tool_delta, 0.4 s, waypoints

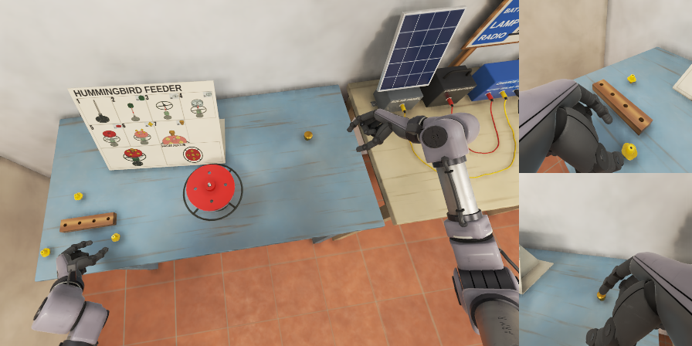R 275 627 349, -60 78 -17, -15 11 98, 32, tips 15 14 125, 23 78 126, 5 44 74, -11 40 66, -27 38 59. L -485 776 62, 24 80 55, 96 -13 -24, 25, tips 16 -19 125, 23 -74 126, 5 -44 74, -11 -40 66, -27 -38 59. Base. Camera 855, 0 93 36, 100 0 0

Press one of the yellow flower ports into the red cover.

R500500500t500499500i500500500m500500500r500501500l500500500 L499500517500500500499t500500500i500500500m500500500r500500500l500500500 B500500500
